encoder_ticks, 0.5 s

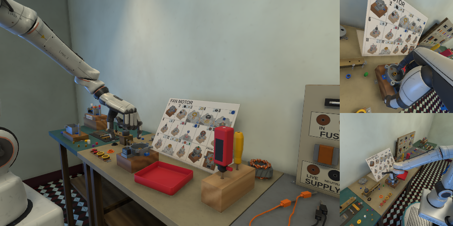R joints -17 -2 124 -64 67 82, 529 14 124, 1 -2 -100, 54 -84 2, 60, tips 21 12 177, 21 126 178, 9 62 105, -14 57 94, -30 56 84. Torso joints 399. Base. Camera -56 -627 366, 81 56 -17, 57 -82 -1
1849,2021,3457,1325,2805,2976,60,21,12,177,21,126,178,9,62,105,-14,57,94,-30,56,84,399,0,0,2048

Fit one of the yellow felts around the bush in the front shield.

1736,2037,3461,1313,2872,3049,33,22,30,159,22,104,161,9,62,105,-14,57,93,-30,56,84,399,0,0,2048
